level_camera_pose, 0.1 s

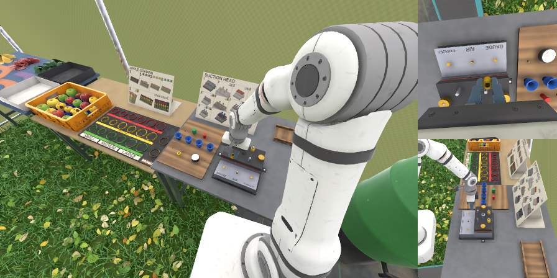R 112 595 403, -1 100 0, -92 -1 40, 17. Base. Camera 737, 0 76 64, 100 0 0
R528649351499600500408499540017 B500500500

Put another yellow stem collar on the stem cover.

R540647351500600500408500540000
